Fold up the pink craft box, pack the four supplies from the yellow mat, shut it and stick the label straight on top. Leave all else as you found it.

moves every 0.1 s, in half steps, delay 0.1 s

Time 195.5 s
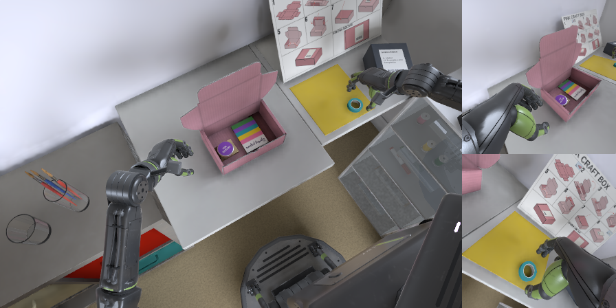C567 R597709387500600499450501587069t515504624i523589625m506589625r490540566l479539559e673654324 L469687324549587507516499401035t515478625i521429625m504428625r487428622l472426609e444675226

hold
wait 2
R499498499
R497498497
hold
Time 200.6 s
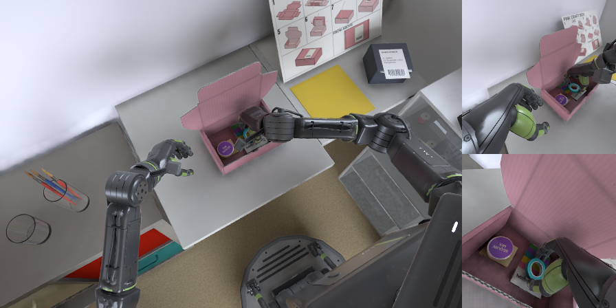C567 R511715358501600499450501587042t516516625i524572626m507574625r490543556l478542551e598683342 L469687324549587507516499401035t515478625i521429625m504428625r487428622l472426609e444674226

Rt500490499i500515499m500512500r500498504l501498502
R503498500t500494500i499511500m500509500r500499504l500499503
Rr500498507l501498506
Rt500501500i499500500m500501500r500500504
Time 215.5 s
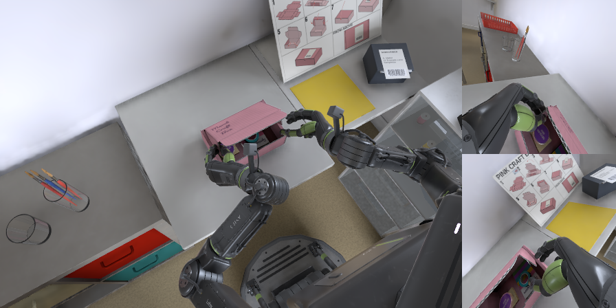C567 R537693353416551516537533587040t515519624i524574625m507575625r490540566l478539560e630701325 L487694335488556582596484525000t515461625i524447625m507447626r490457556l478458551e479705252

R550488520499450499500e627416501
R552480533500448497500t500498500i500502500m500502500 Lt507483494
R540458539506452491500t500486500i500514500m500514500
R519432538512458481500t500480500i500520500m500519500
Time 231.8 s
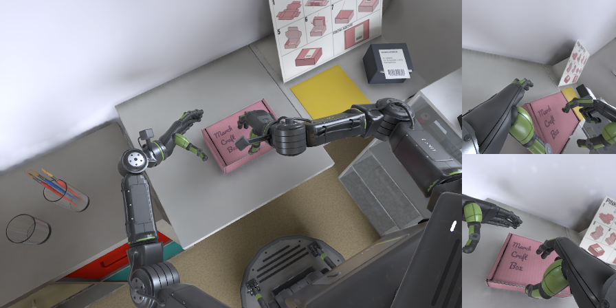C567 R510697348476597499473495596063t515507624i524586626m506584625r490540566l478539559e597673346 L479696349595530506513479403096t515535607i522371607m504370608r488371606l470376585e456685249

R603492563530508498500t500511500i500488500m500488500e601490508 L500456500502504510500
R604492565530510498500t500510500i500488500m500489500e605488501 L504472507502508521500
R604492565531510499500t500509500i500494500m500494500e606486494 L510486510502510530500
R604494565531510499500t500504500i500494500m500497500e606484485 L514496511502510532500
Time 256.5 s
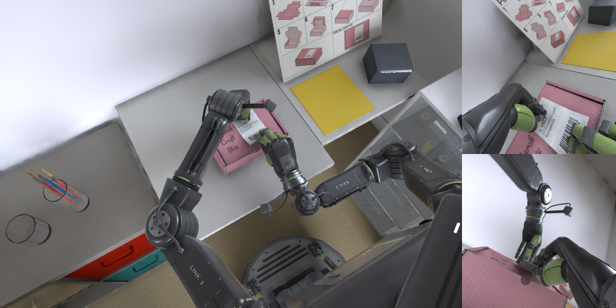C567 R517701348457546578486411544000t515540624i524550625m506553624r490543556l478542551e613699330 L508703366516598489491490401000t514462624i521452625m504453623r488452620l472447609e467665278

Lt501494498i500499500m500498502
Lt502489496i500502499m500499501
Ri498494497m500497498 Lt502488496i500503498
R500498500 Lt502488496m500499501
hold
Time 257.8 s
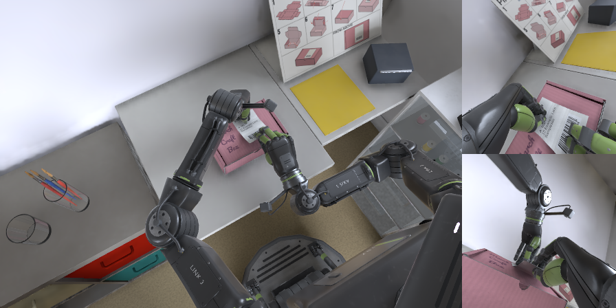C567 R517699348457546578486411544000t514539624i523552625m506555624r490543556l478542551e612699330 L508703366516598489491490401000t514461624i521453624m504454623r488453620l472447609e467665278

R501498499t501489500i500511500r500496504l501497503
Rt501490501i500507500m500505501r500499505l501498505
Rt502492501i499502500m500503501r500499503l500499503
Rt502495500i500501500r500500506l500500502
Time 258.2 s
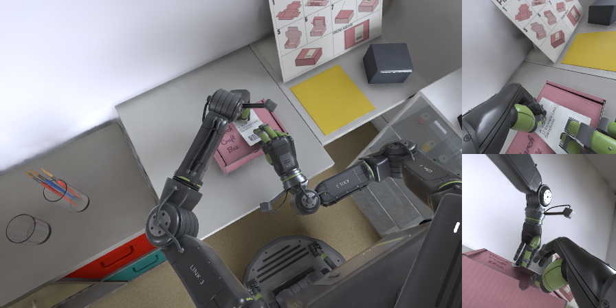C567 R517699348457546578486411544020t514528624i523563625m506562625r490541560l479539555e612699330 L508703366516598489491490401000t514461624i521453624m504454623r488453620l472447609e467665278

Rl500500502
Rm500501500r500499505
Rt502500500
Rt502501500l500500502
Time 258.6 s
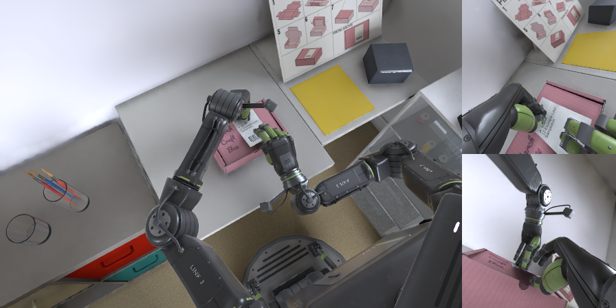C567 R517699349457546578486411544025t515524624i523564625m506564625r490540566l478539557e612699330 L508703366516598489491490401000t514461624i521453624m504454623r488453620l472447609e467665278

Rt502502500
R501498496t502503500
R505498489l501500501
R510496481t501503501
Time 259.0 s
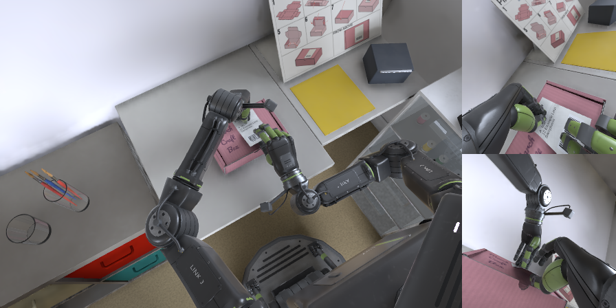C567 R517699348457546578486411544022t516527624i523564625m506564625r490540566l478539559e613699330 L508703366516598489491490401000t514461624i521453624m504454623r488453620l472447609e467665278

R514496471
R519496463e503506494
R522496463t499502500e504506493
R519496469e506506491
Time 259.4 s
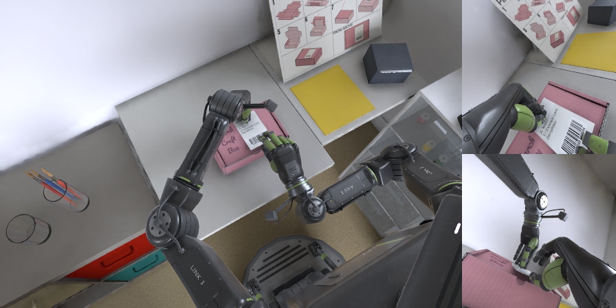C567 R520698342456546578486411544020t516529625i523564625m506564625r490540566l479539559e613700329 L508703366516598489491490401000t514461624i521453624m504454623r488453620l472447609e467665278

R511500480
R504500493
hold
R500498500
R500500497
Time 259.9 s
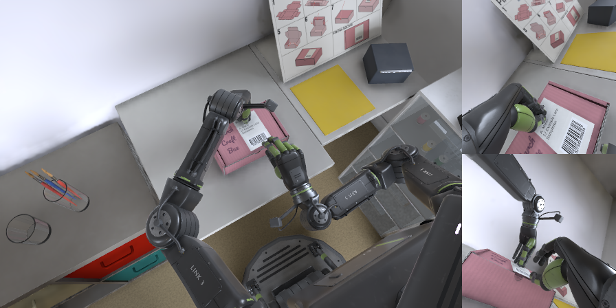C567 R523698338457546578486411544019t516530625i523564625m506564625r490540566l479539559e614701328 L508703366516598488491490401000t514461624i521453624m504454623r488453620l472447609e467665278

R501514493499500496500
R504532490497498492500
R504538487497498489500
R505538486497498489500
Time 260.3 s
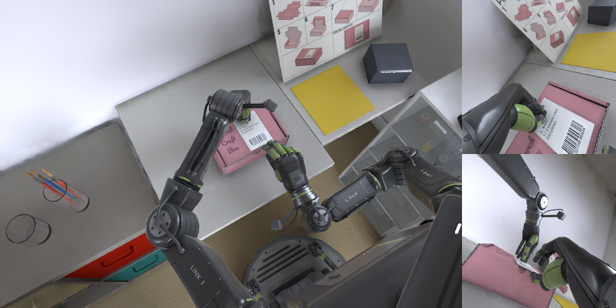C567 R523704337459549577481413545019t516530625i523564625m506564625r490540566l479539559e615702326 L508703366516598488491490401000t514461624i521453624m504454623r488453620l472447609e467665278

R504536487497498492500
R504532493497498492500e504502499
R500522500
R496510507 L497510494
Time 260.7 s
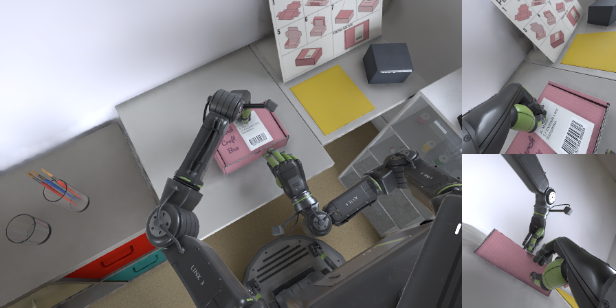C567 R524711335460553575475415547019t516530625i523564625m506564625r490540566l479539559e616703325 L508703366516598489491490401000t514461624i521453624m504454623r488453620l472447609e467665278

R494504509 L503510486
R496502507 L509512476
L515512467499502499500
L516512463
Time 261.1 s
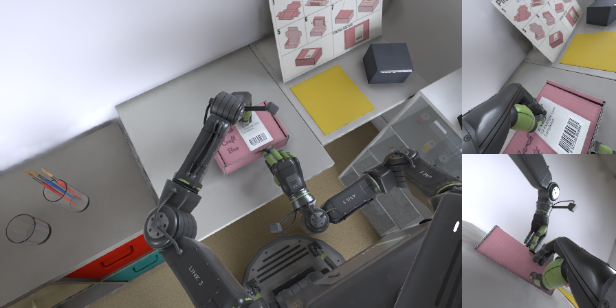C567 R523712337461553575475415547019t516530625i523564625m506564625r490540566l479539559e616703325 L509703363516598489491490401000t514460624i521453624m504453623r488452620l472447609e466666277

L515512464e487506485
L516512466497502500500
L518512467
L518512467497502497500
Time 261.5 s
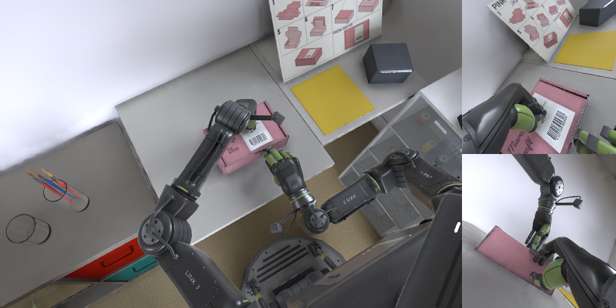C567 R523712337460553575475415547019t516530625i523564625m506564625r490540566l479539559e616703325 L512702357515598489490491401000t514460624i521453625m504452623r488450621l472447609e463666274

R499498499 L518512464
L516510466
L516510466
L516508466497502500500
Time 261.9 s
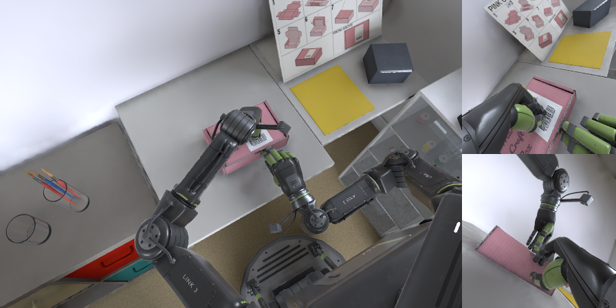C567 R523712337460553575475415547019t516530625i523564625m506564625r490540566l479539559e616703325 L516703351515598489489491401000t514460624i521453625m504452624r488451621l472447609e461668272

L518508467
L515508470
R501498499 L508506480497500497500
L503506489t501496499i500499500m500499501
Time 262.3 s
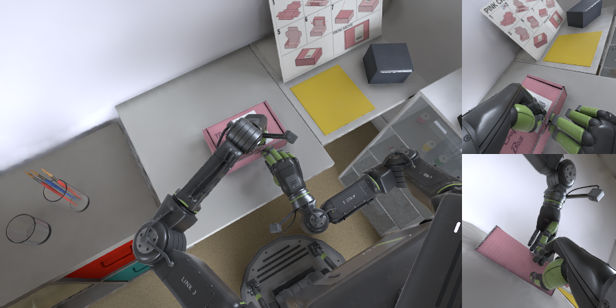C567 R523712337460553575475415547019t516530625i523564625m506564625r490540566l479539559e616703325 L519703346515598489488490401000t514460624i521453625m504452624r488451621l472447609e460669270

Lt501497499
Li500498500m500499501
L503504494
L503488494
R503498497 L500470494t501497499i501497501m500498501
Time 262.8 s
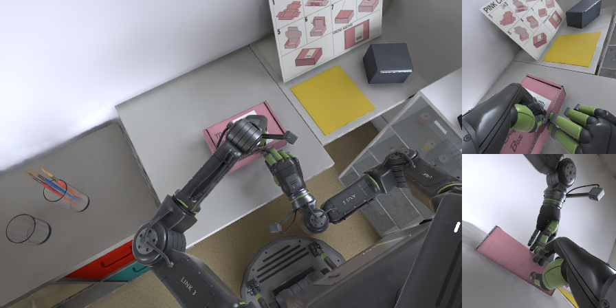C567 R523712337460553575475415547019t516530625i523564625m506564625r490540566l479539559e616703325 L519703345515598488488489401000t514461624i521452625m504452624r488450621l472447609e460669270

R508498486 L491456497t500510502i501484504m499487504r499486504l497488502
R514496471t499494499i500505500m500505500 L479454493t500534503i502463504m499466505r499466504l496466500
R515486470t499483499i500517500m500517500 L454458487t501550499i501446499m500449501r499453501l499453494
R514476474t500471500i500528500m500527500 L432464481t501542496i499457496m500460498r501463498l502463492
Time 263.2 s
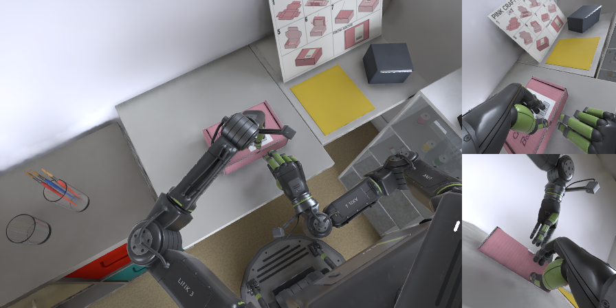C567 R525712333460553575475415547024t515527625i523566625m506567625r490540566l479539559e617704324 L516694344516598488488489401035t514480628i522430629m503430629r486428626l468426611e458666270

R511468474t500465499i500535499m500534500 L420466479i499473494m501478497l504482493
R511462474t500473499i500527499m500527500 L420466479m500489497r501488497l502493496e462476455
R512462476e504512484 L426468479
R512464479t500495499e505514483 L436470483t501500500i500496499
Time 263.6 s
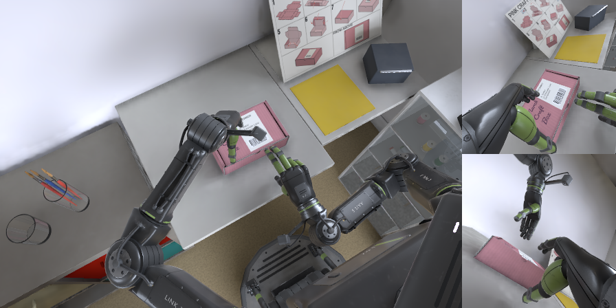C567 R527705328460553575475415547096t515490624i524605625m506603626r490540566l479539559e617705323 L498687340516598488488490401096t515513623i521398625m504396626r487396623l472397603e450661261

R510476487500500500500 L463482489
hold
hold
L503498500
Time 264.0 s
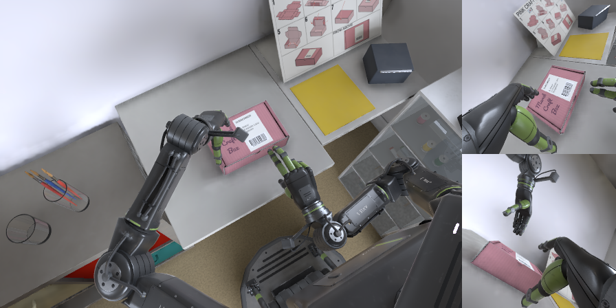C567 R529701326461553575475415547096t515488623i524605625m506606626r490540566l479539559e618707321 L491684338516598488488490401096t515512623i522395624m504394625r487393622l472396602e447659256

hold
hold
L501498499
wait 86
L519510515497500503500
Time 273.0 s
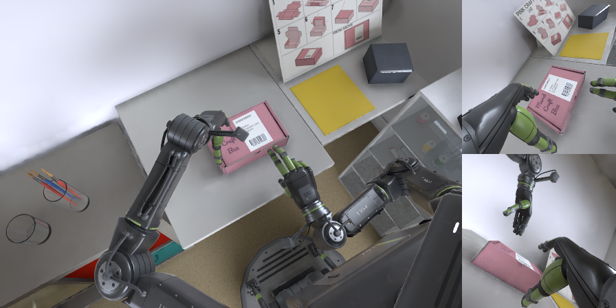C567 R529701326461553575475415547096t515488623i524605625m506606626r490540566l479539559e618707321 L491684338516598488488490401096t516512623i522394624m504394625r487393622l472396602e447659256

L537520533493500504500
L545524540490500504500
L542524540493500504500
L540524536493500504500
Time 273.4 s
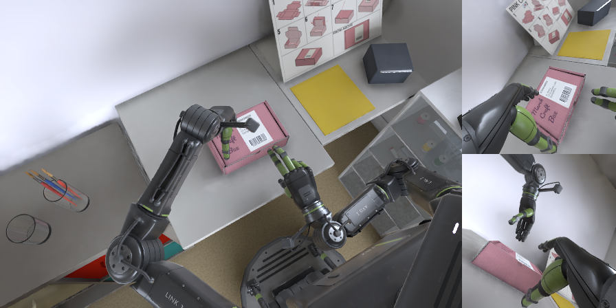C567 R529701326461553575475415547096t515488623i524605625m506606626r490540566l479539559e618707321 L497688344514598483488484402096t516512623i522394624m504394625r487393622l472396602e452659264

L536524532494500503500
L526520522497502503500
L514518514
L507516507499500501500
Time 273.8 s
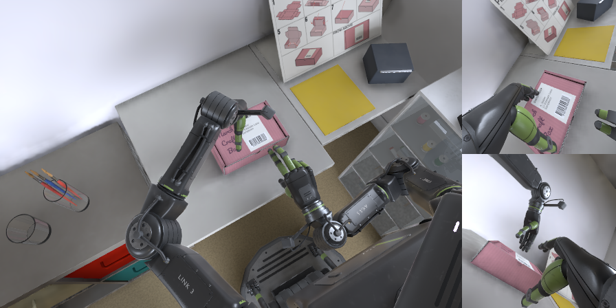C567 R529701326461553575475415547096t515488623i524605625m506606626r490540566l479539559e618707321 L505694351511597478487479403096t516512623i522394624m504394625r487393622l472396602e460660274

L503516503
L501514501
L501514501
L503514500
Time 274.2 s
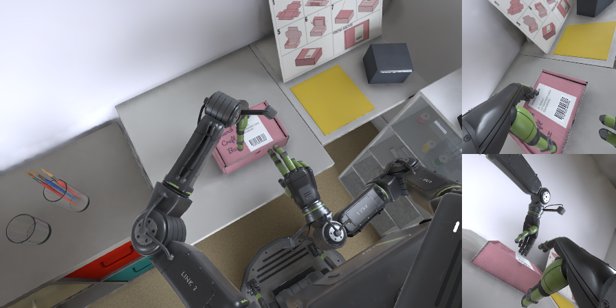C567 R529701326461553575475415547096t515488623i524605625m506606626r490540566l479539559e618707321 L506698353511597477488479403096t516512623i522394624m504394625r487393622l472396602e461662274

L503514500
L501512499500500500500
R500498500
Lm501496501
